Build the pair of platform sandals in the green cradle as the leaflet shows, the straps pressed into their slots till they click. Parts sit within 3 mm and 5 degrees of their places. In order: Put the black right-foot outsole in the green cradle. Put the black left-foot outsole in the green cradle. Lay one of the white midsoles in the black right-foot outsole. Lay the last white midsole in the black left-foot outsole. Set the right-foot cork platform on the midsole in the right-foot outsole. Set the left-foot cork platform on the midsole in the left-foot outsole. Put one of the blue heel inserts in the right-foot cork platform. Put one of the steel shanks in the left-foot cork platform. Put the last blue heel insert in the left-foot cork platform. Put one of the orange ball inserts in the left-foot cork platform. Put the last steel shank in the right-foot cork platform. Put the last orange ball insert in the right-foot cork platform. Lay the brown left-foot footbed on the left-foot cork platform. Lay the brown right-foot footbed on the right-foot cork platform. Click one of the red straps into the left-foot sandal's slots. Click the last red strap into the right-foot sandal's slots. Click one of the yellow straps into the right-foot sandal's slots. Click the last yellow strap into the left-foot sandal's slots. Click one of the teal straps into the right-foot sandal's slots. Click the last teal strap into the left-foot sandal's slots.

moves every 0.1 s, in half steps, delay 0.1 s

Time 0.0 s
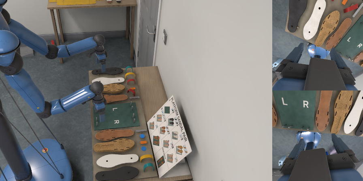C544 R457830530500600500542500409094e383796510 L451825639500600500542500409094e374777617

hold
B501500498
B505499494
R500500500 L500500500 B511499489
B517498484
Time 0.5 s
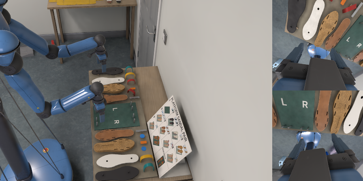C544 R457830529500600500541500409094e384796509 L453824637500600500541500409094e376777617

B521497479
B525497474
B528497471
B530496469
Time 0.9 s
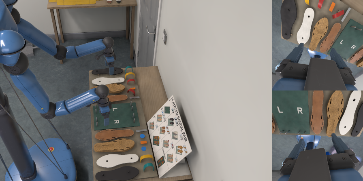C544 R466830523500600500534500406094e390796508 L469825631500600500535500406094e389777616

B531495467
B531496466
B531496467
B530496468
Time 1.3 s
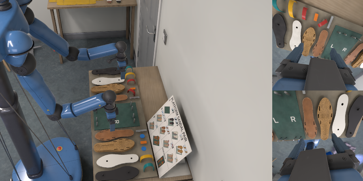C544 R476830512500600500525500403094e399796505 L490825620500600500525500403094e409777613

B528496471
B525497474
B521497478
B517498483
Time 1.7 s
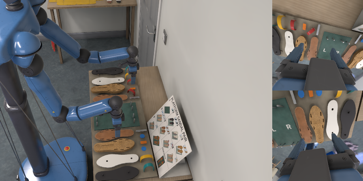C544 R485831502500600500516500401094e408796502 L508825608500600500516500401094e427777609

B511499488
B506499493
hold
hold
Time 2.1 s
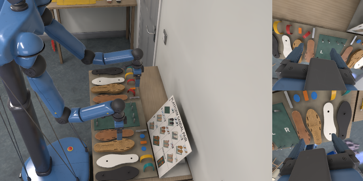C544 R488830498500600500513500401094e411796500 L514825604500600500513500401094e434777606

hold
hold
hold
hold
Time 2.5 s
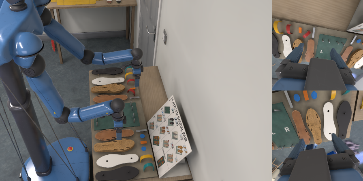C544 R487830498500600500513500401094e411796500 L513825604500600500513500401094e434777606

R498504488500500500473 L492502510500500500480
R491510473 L478506523
R482518451500502500500 L458512543
R473526428500504500500 L441516563500498500500
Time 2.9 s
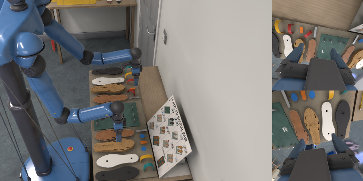C544 R486832494500600500513500401093e410796500 L511826607500600500513500401090e432779607

R470534410 L428522578
R468538400500504500500 L423524585
R467540397498504500500 L422526587500498500500
R469538398498504498500 L422526587
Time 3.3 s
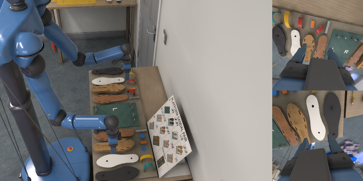C544 R479840474500600501510501401067e405797497 L495831625500600500515500401074e419787613

R471536406498504500500 L422526587
R473532418 L422526587502498502500
R482522440498502500500 L422526587
R489512464 L422526587
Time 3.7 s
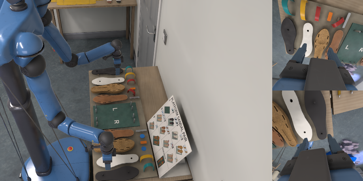C544 R473847455499600501508501400067e404797493 L477837644500600500516500401074e405793617

R494504483 L422526587500498502500
R499500496 L422526589
L422526589500498500500
L422526587
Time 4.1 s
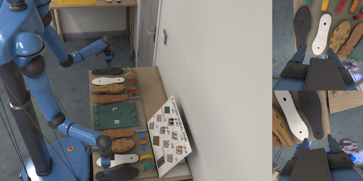C544 R472848452500600500508500400067e404797492 L460842663500600499517499401074e395795620

L428522580502498502500
L437520570502498502500
L455514550
L474508532
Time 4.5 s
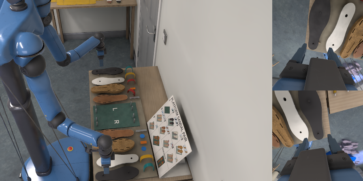C544 R472848452500600500508500400067e404797492 L445847679500600499518499402074e390796622

L489504515
L497502505
L500500500
hold
R500500500
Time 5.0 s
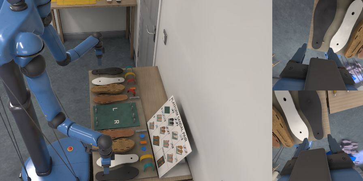C544 R472848452500600500508500400067e404797492 L443848682500600500518500402074e389796623

R500510500e500510500 L500508500e500510500
R500524500e498526500 L500524500e500526500
R500540500e498538500 L500540500e500538500
R500548500e498542500 L500550500e500542498
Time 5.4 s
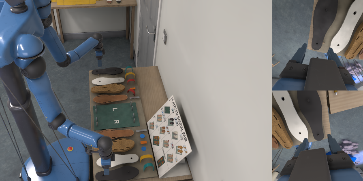C544 R472852452500600500508500400067e404799492 L443852682500600500518500402074e389798623

R500550500e498542500 L500550500e500542498
R500544500e498542500 L500544500e500542500
R500538500e500542500 L500538500e500542500
R500528500e500542500 L500528500e500542500
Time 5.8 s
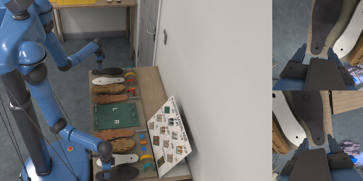C544 R472863452500600500508500400067e404809492 L443863682500600500518500402074e389808623

R500514500e500526500 L500514500e500526500
hold
hold
hold
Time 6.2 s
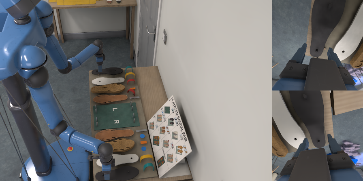C544 R473866452500600500508500400067e404814492 L443865682500600500518500402074e389813623

hold
R500508500500500500503
R500518500
R500532500
R500538500500500498500
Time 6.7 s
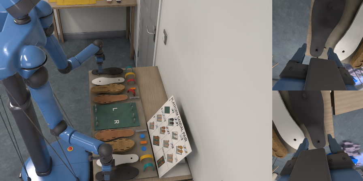C544 R472868452500600500508500400067e404814492 L443865682500600500518500402074e389813623

R500530500
R498518500
R498508500
R500502500
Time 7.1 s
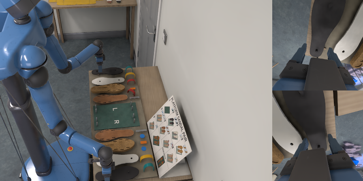C544 R472874452500600500508500400070e403814493 L443865682500600500518500402074e389813623

hold
hold
R500500500500500500463
hold
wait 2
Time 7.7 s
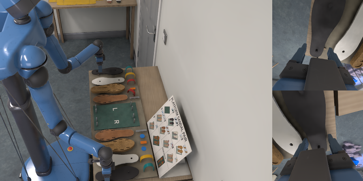C544 R472874452500600500508500400066e403814493 L443865682500600500518500402074e389813623

hold
hold
hold
hold
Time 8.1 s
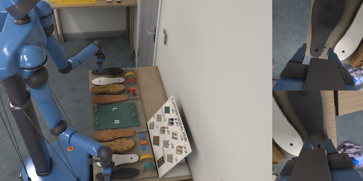C544 R472874452500600500508500400045e403814493 L443865682500600500518500402074e389813623

hold
hold
R500484500
R499468504
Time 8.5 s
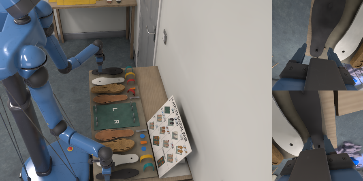C544 R472874452500600500508500400040e403814493 L443865682500600500518500402074e389813623

R498452521500500500490
R497444546
R495452575
R493466597
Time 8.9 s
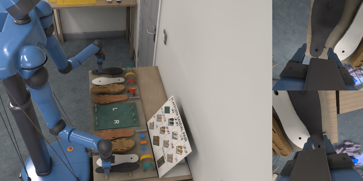C544 R472864459500600499507499400040e402815494 L443865682500600500518500402074e389813623

R493482607
R493492609
R493496609
R493498609
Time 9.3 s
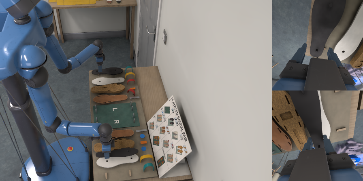C544 R471860482500600499508499400039e395816500 L443865682500600500518500402074e389813623

R492500612
R492500612
R494500611
R494500611
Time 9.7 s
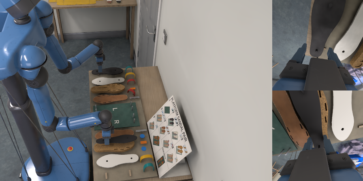C544 R469860506500600499508499400039e391816501 L443865682500600500518500402074e389813623

R494500611
R494498611
R494498611
R494500609502502500500
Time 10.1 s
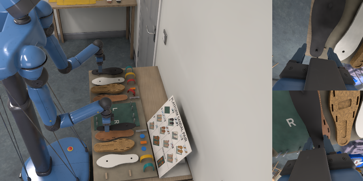C544 R467860531500600499508499400039e394816502 L443865682500600500518500402074e389813623

R495500597
R495502578
R498510549
R498514523
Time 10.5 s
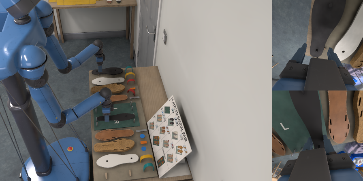C544 R466861550500600499507499400039e399815507 L443865682500600500518500402074e389813623

R499510506
hold
hold
hold
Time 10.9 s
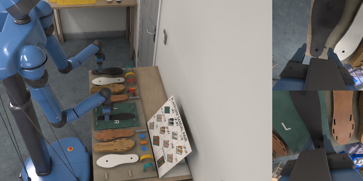C544 R466863551500600500507500400039e400815508 L443865682500600500518500402074e389813623

hold
R500506498500498498500 L500508500
R497514496 L500518498
R497524496 L500530498
R498532498 L500536498500500498500
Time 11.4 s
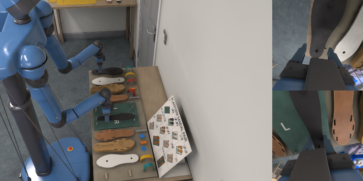C544 R466864551500600500507500400039e400815507 L443867682500600500518500402074e389813623

R500538500 L500530500
R500542500 L500518500
R500532500 L500508500
R500516500
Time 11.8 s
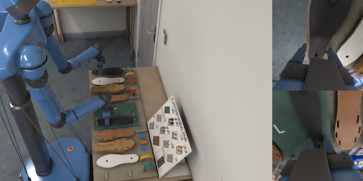C544 R466873551500600499508499400039e399815507 L443874682500600500518500402074e389813623

R500504500
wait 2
L500498500500500500460
L500498500500500500460
L500500500500500500460
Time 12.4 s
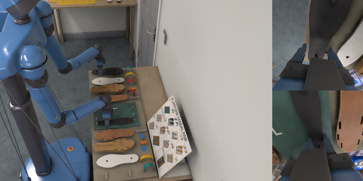C544 R466875551500600500507500400039e399815507 L443874682500600500518500402074e389813623

hold
L500500500500500500466
hold
hold
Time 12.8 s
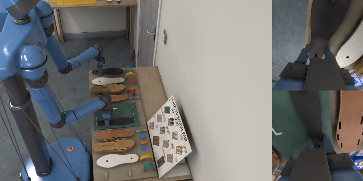C544 R466875551500600500508500400039e399815507 L443874682500600500518500402051e389813623

hold
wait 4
L498498500500500500490
hold
L500498500
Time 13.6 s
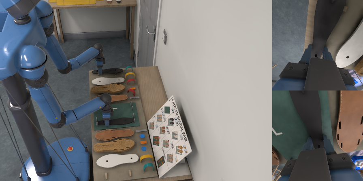C544 R466875551500600500508500400039e399815507 L443874682500600500518500402040e389813623

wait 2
R500500500502498500535 L500484500
L500468498
R500500498500500500500 L501448494
R500498498 L503434483
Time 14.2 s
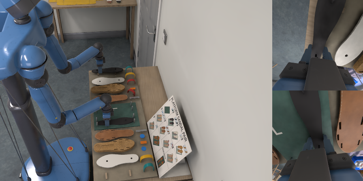C544 R466875551500600500508500400039e399815507 L443871682500600500518500402040e389813623

R500492500 L509438455
R501484496 L514452426
R510476478 L516470407
R522472455 L518486396
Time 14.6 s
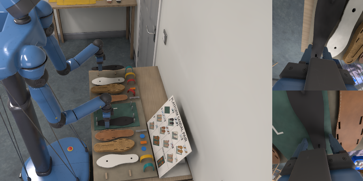C544 R466873551500600500508500400074e399815507 L445858673500600500518500402040e387814619

R537478429 L519498392
R547486407 L521502392
R553490398 L521504392
R554490395 L519506392
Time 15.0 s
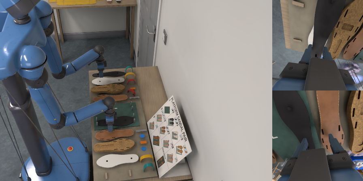C544 R473869536500600501508501400074e400815505 L449857650500600501518501402040e381816611

R554490393 L519506392
R552492394 L519504392
R554492393 L521504392
R554490393 L521506392
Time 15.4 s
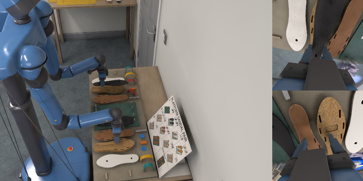C544 R485867513500600501508501400074e406814503 L453858626500600501518501402040e377816608

R554490395 L521506390
R553492398 L521504392
R544492414 L521504392
R534494434 L521506394
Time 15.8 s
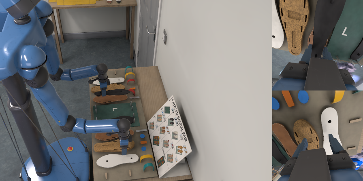C544 R497865490500600501508501400074e417811498 L457859603500600501518501402040e379816607

R521502461 L518504407
R509508484 L515504423498498500500
R501506496 L509508451
L504512479
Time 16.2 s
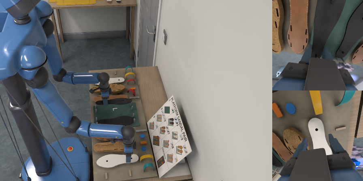C544 R502865480500600501508501400074e423809495 L461860582500600500519501402040e386815605

L503508493500500498500
hold
R500500500
hold
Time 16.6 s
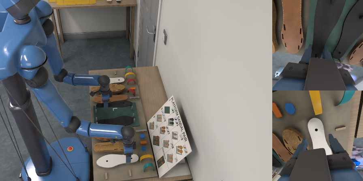C544 R502866480500600500508500400074e423809495 L462862580500600500519500402040e387815604

R500500500
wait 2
R498508500 L498506502500500498500
R498518500 L499514504
R500530500 L498524502
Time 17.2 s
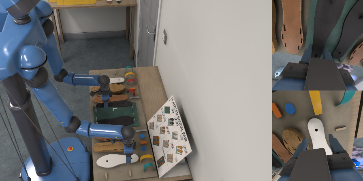C544 R502866480500600500508500400074e423809495 L462863580500600500519500402040e386815604

R500536500 L500532500
R500530500 L500540500
R500518500500500500460 L500540500
R500508500500500500460 L500530500
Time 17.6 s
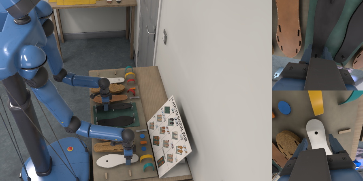C544 R502873481500600500508500400074e423809495 L462870580500600500519500402040e385815604

R500502500500500500460 L500516500
R500498498500500500460 L500506500
R500498498500500500490
R500500500500500500490
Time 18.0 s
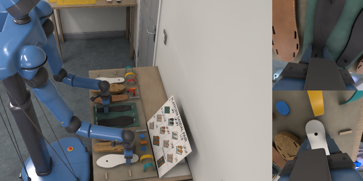C544 R502874480500600500508500400059e423809495 L462875580500600500519500402040e385815604

R500500500500500500490
hold
R498498500
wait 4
R500484500 L500500500500500500535
